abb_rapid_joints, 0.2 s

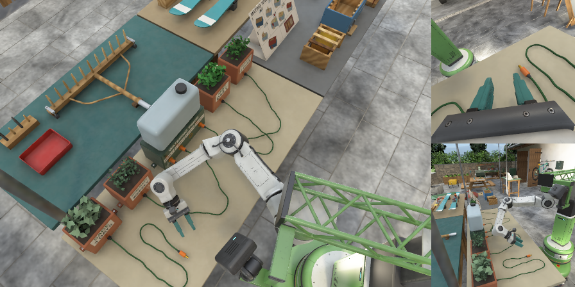R joints 46 90 -120 88 -34 80 -120, 706 73 81, -63 51 -58, 64 77 -1, 42. Torso joints 386. Base. Camera 504 325 1386, 14 -46 -88, -95 -31 0
MoveAbsJ [46.3,90.2,-119.9,87.6,-34.2,80.2,-119.6], vmax, fine, tool0;
g_MoveTo 42.0;
Set_torso [386.5];
Set_base [0.0,0.0,0.0];

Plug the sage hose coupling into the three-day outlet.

MoveAbsJ [33.0,88.8,-120.3,79.9,-35.5,87.5,-125.5], vmax, fine, tool0;
